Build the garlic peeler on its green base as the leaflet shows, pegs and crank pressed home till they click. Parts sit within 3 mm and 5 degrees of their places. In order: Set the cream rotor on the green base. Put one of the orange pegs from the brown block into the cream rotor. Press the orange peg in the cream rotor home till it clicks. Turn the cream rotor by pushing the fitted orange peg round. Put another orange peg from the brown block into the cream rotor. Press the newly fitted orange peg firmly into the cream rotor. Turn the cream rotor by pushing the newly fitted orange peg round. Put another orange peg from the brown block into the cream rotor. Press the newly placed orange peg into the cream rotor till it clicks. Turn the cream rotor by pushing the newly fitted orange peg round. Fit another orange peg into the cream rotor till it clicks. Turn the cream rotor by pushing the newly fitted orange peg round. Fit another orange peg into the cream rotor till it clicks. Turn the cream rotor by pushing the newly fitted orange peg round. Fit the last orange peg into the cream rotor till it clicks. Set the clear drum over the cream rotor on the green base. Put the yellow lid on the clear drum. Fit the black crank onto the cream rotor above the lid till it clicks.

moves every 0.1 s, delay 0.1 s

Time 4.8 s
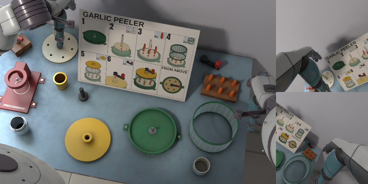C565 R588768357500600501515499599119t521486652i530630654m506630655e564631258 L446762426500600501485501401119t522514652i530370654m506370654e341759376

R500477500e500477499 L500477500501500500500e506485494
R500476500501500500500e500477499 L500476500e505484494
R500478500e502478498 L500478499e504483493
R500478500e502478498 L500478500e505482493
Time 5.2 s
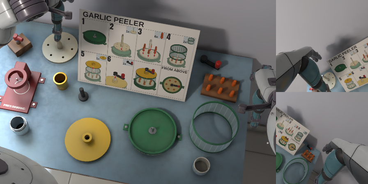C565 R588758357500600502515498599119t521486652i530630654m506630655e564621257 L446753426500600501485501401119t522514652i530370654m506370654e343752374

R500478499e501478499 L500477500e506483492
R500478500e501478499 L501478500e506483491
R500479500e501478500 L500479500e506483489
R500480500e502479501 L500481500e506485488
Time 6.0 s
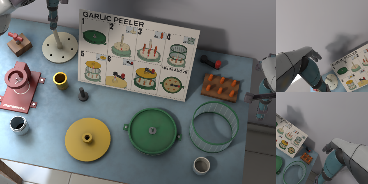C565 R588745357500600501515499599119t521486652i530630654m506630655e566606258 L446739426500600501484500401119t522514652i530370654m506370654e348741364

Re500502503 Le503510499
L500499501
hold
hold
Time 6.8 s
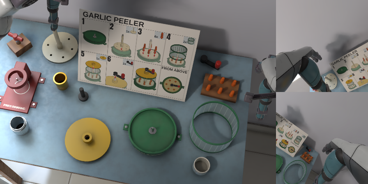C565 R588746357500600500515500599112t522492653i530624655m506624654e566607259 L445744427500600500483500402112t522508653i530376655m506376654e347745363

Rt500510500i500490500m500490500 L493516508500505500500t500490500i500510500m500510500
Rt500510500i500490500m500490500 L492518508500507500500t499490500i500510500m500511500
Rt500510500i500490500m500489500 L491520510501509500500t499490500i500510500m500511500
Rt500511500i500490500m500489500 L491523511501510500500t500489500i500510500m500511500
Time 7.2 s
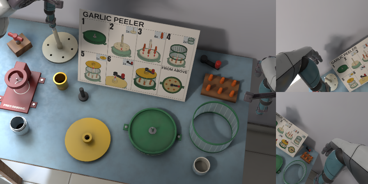C565 R588746357500600500515500599086t522505653i530610655m506611654e566607259 L442751430499600500473499404085t521495653i530390655m506389654e343748360

Rt500511500i500490500m500489500 L490524512500510499500t500489500i500510500m500511500
Rt500510500i500489500m500489500 L489524512500511499500t500490500i500511500m500511500
Rt500510500i500489500m500489500 L490524512500512499500t500491500i500511500m500511500
Rt500509500i500489500m500489500 L490524512501513500500t500491500i500511500m500511500
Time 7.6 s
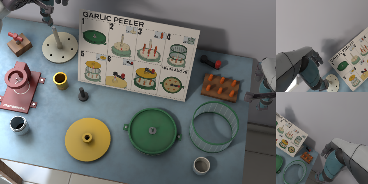C565 R588746357500600500515500599059t522518653i530597655m506597655e566607259 L438761435499600500459499409059t521483653i530403655m506403654e338751356

Rt500509500i500489500m500489500 L490524511500513500500t500491500i500511500m500510500
Rt500509500i500489500m500489500 L490524512500513499500t500491500i500506500m500505500
Rt500510500i500494500m500495500 L491524512500513499500t500491500i500506500m500505500e490502492
Rt500509500i500495500m500495500 L490525512501513499500t500497499i500505499
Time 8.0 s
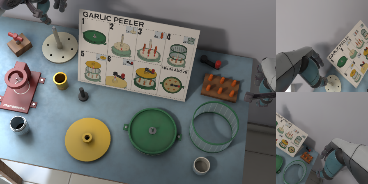C565 R588746357500600500515500599035t522529653i530584655m506584655e566607259 L435771440499600499443499418038t521472653i530414655m506413654e334753353

Rt500503499i500495499m500497499 L490523512501513500500t501484496i500514497m500508498
Rt501516496i500486497m500491498 L490525511500513500500t500499500i501500500m500501500
Rt500501500i500499500m500499500 L491525512500513500500t501492499i500503499m500502499
Rt500507499i500497499m500498500 L490524512500512499500t500506502i500493502m500497501
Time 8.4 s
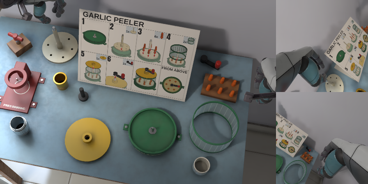C565 R588746357500600500515500599015t522541651i530574653m506578653e567607259 L431780444499600500428499430025t522464652i530420654m506417654e333754351

Rt499494502i500507501m500503501 L490525512500511499500t500504501i500496501
Ri500504501 L490524511500510500500i500496501
L491524512501510500500
L491523511501509500500
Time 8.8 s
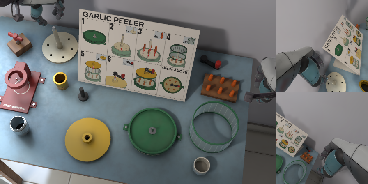C565 R588746357500600500515500599025t521536653i530581655m506581654e566607259 L427790449500600500419500442032t521468653i530416655m506415654e334756351

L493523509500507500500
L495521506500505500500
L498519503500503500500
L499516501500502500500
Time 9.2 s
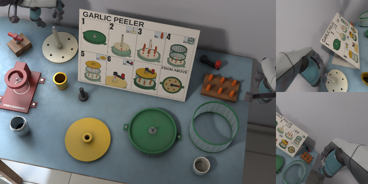C565 R588746357500600500515500599025t521535653i530581655m506581654e567607259 L425799452500600500414500449032t521468653i530416655m506415654e336758350

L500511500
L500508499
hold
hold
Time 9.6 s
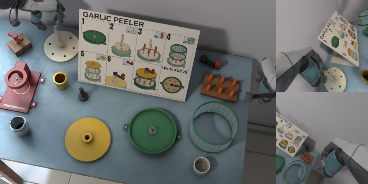C565 R588746357500600500515500599025t521535653i530581655m506581654e566607259 L425803451500600500414500449032t521468653i530416655m506415654e336759350

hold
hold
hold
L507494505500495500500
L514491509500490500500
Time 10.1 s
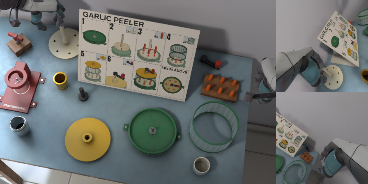C565 R588746357500600500515500599025t521535653i530581655m506581654e566607259 L425802452500600500415500447032t521468653i530416655m506415654e337759350

L518496511501488500500
L515507509500489501500
L510509505500493500500
hold
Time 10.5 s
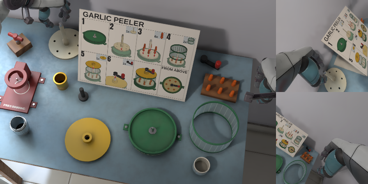C565 R588746357500600500515500599025t521535653i530581655m506581654e566607259 L432803456500600499423499436032t521468653i530416655m506415654e342760352

L499500501
hold
hold
L500506500t500496500i500504500m500503500
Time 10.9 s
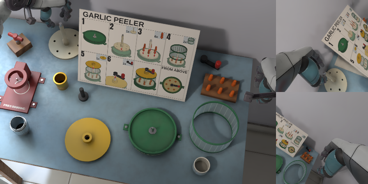C565 R588746357500600500515500599025t521535653i530581655m506581654e566607259 L431803456500600500424500435032t521468653i530416655m506415654e342760352

L499513501t500494500i500506500m500505500
L499523500m500505500
L499528500t500496500i500506500m500505500e502507496
L500533500t500496500i500506500m500505500e503509496
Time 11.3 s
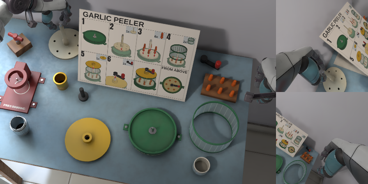C565 R588746357500600500515500599025t521535653i530581655m506581654e567607259 L431811456500600500424500436020t522462653i530422655m506421654e343763351

L500534500t500496500i500506500m500505500
L501530499t500496500i500500499m500505500
L500519500t500496500i500498500m499500500
L500508501t500496500m500499500
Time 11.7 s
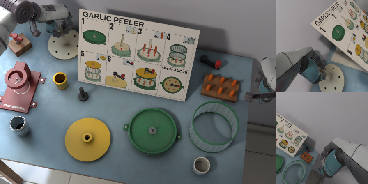C565 R588746357500600500515500599025t521535653i530581655m506581654e566607259 L431822456500600500423500436011t522457653i530425654m506426655e344766349

Lt500496500
Lt500497499i500503499m500503499
Lt501490496i500509497m500506498
Lt501484494i500512496m500507497
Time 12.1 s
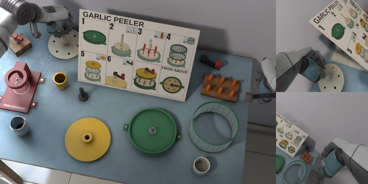C565 R588746357500600500515500599025t521535653i530581655m506581654e566607259 L431823456500600500424500436007t522454653i530427654m506427654e345766349

Li499509497
Lt501489496i499505498m501505498
L499498500
L499497500
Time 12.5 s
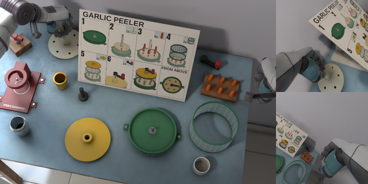C565 R588746357500600500515500599025t521535653i530581655m506581654e566607259 L431823456500600500424500436004t522452652i530429653m506427654e345767349

L500490500
L501479500
L500463500500501500500
L500447500500502500500
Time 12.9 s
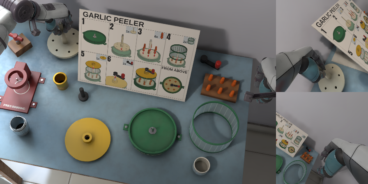C565 R588746357500600500515500599025t521535653i530581655m506581654e566607259 L431815456500600500423500436004t522452652i530429653m506427654e343764350

L500436500500503500500t500488496i500507498m500506498
L501431499500504500500t501486495i500508497m500507497e493472513
L500430500500504500500t501484494i499509497e494470514
L500429500500505500500i499509497m501507497e496470515
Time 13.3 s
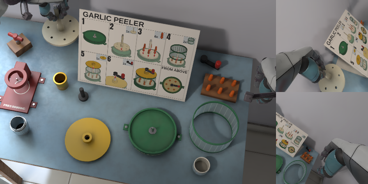C565 R588746357500600500515500599025t521535653i530581655m506581654e566607259 L431789456500600501420501440003t522452652i530429653m505427654e340754355

L500431500499505500500e500471516
L500431500499505500500m501508497e502470516
L502429499500505500500e504469516
L506430494500506500500e505470515
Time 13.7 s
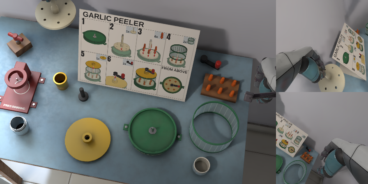C565 R588746357500600500515500599025t521535653i530581655m506581654e566607259 L431761456500600501416501445003t522452652i530429653m506427654e340742361

L516443483500506499500e506478512
L529460468500506499500e506489507
L541480456500506500500e507500503
L546492450500506500500e509506502
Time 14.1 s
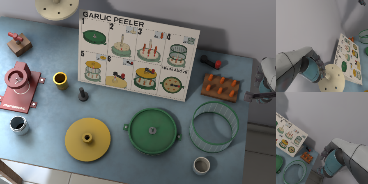C565 R588746357500600500515500599025t521535653i530581655m506581654e566607259 L441744445501600502412502452003t522452652i530429653m506427654e342737364

L547498449500506500500
L546499448499507499500
L546499449499507499500
L547500449499507499500
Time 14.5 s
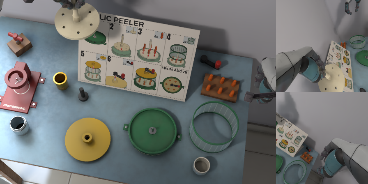C565 R588746357500600500515500599025t521535653i530581655m506581654e566607259 L460744424502600502408502460003t522452652i530429653m506427654e347741365

L547500449500506499500
L547500448500507499500
L546500448500507500500
L546500448500507500500t500485495
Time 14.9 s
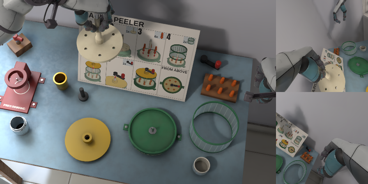C565 R588746357500600500515500599025t521535653i530581655m506581654e566607259 L478744404502600503405503469003t522452652i530429653m506427654e357744367

L547499449500506499500
L547499449500506499500
L546499448500507499500e537502506
L546499448500507499500e539500505
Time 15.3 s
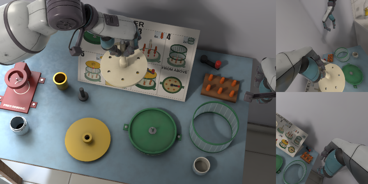C565 R588746357500600500515500599025t521535653i530581655m506581654e566607259 L497744383503600503403504477003t522452652i530429653m506427654e372746369

L545505450500506499500
L543513452500506499500
L534530462500506499500
L520549477500506499500
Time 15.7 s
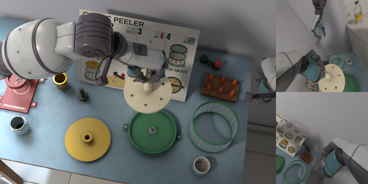C565 R588746357500600500515500599025t521535653i530581655m506581654e566607259 L514750364504600503401504485003t522452652i530429653m506427654e386750368

L508563491500505499500
L500569498500505499500
L498568501500504499500
L498569501500504499500
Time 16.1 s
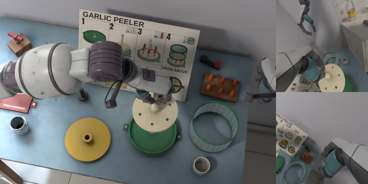C565 R588746357500600500515500599025t521535653i530581655m506581654e566607259 L516776362504600503400505492003t522452652i530429653m506427654e382763361

L500568500500504499500
L500567500501503500500m501509496
L500558500501503500500
L499544500
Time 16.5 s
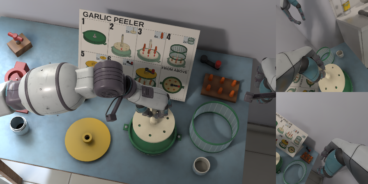C565 R588746357500600500515500599025t521535653i530581655m506581654e566607259 L516802362504600503400504497003t522452652i530429653m506427654e378774353

L499526500
L499511500
L500502500
hold
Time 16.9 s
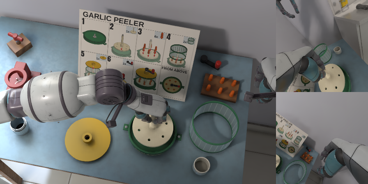C565 R588746357500600500515500599025t521535653i530581655m506581654e566607259 L516809362505600503400505498003t522452652i530429653m506427654e377777350

hold
hold
L500500501500505500500
L500502502500509501500
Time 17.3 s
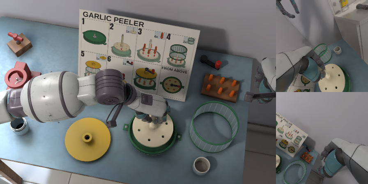C565 R588746357500600500515500599025t521535653i530581655m506581654e566607259 L516809362505600503400505500003t522452652i530429653m506428654e377777351

L501506502500508501500e501492507
L501510501
L500514500
L499516500
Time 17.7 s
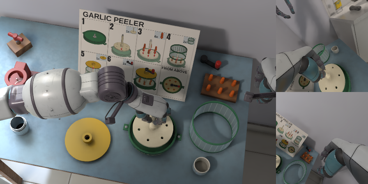C565 R588746357500600500515500599025t521535653i530581655m506581654e566607259 L516813363504600503400504507003t522452652i530429653m506428654e377775352

L499516500
L500512500
L501507500t499485495m501509495
hold
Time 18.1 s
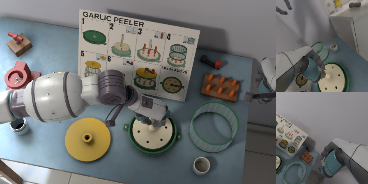C565 R588746357500600500515500599025t521535653i530581655m506581654e566607259 L516818363504600503400504507003t522452652i530429653m506428654e377777350

hold
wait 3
R501501501
R502502501501500499500
R503504502
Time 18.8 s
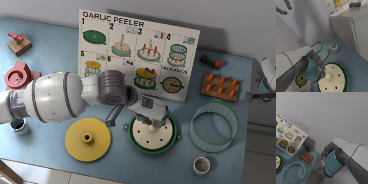C565 R588746357500600500515500599025t521535653i530581655m506581654e567608259 L516818363504600503400504507003t522452652i530430653m506428654e377777350

R504504503501499499500
R505505503501499499500
R506506504502499499500
R506508504503500499500
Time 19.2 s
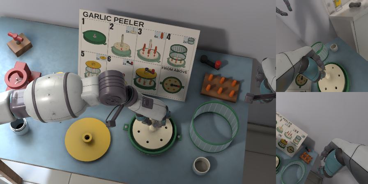C565 R589748358502600502514498599025t521535653i530581655m506581654e572611257 L516818363504600503400504507003t522452652i530430653m506428654e377777350

R507509505503500499500
R507509505502499498500
R507509506502499498500e523523487
R506511506502500498500e526528483
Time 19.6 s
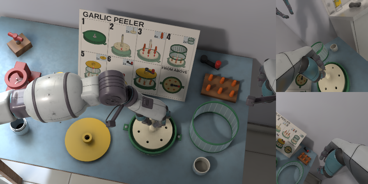C565 R592751360504600505513495599025t521535653i530581655m506581654e580619252 L516818363504600503400504507003t522452652i530430653m506428654e377777350

R507512506503500499500e528532482
R508513505503500498500e526533484 L500501499
R508513506503499498500e526534483
R507515506502500498500e526538484
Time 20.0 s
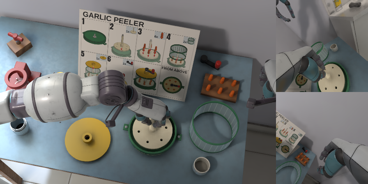C565 R595756363506599508513491599025t521535653i530581655m506581654e591631246 L516818363504600503400504507003t522452652i530430653m506427654e377777350

R506515506501500498500e526541483
R505516506501500498500e525544484
R504517505e523545484
R504519505501500499500e522548485
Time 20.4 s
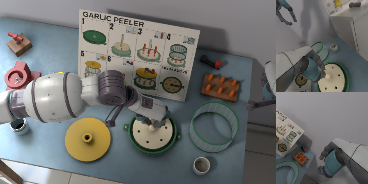C565 R597762365509599510512489599025t521535653i530581655m506581654e600647241 L516818363504600503400504507003t522452652i530429653m506427654e377777350

R503519505e520550486
R502518505500499499500e518551486
R500519505e515551489
R499519504e513552489
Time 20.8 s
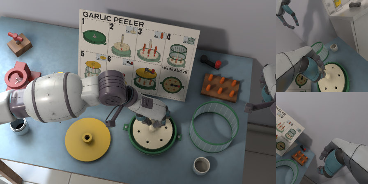C565 R598769367509599510511489599025t521535653i530581655m506581654e607667236 L516818363504600503400504507003t522452652i530430653m506427654e377777350

R498519504499499500500e511552490
R497518504499499500500e508550493
R495521503498499501500e506550495
R493521504498499501500e503549496
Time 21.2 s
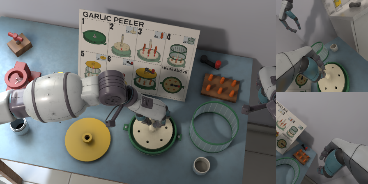C565 R598777369509599508511491599025t521535653i530581655m506581654e611688233 L516818363504600502400504507003t522452652i530430653m506427654e377777350

R493517505498498501500e502546497
R492518503498498501500e500546497
R492518502498498501500e499544497
R491516502498498501500e497543499 L500501500
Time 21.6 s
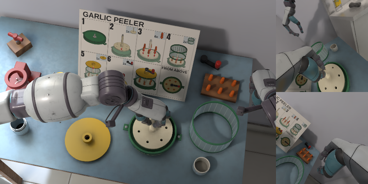C565 R595784370507600506508493599025t521535653i530581655m506581654e611706232 L516818363504600503400504507003t522452652i530430653m506427654e377777350

R490518502497497502500e496541501
R490514503498497502500e495537502
R490513503498497502500e495533500
R490514501498498502500e494532501
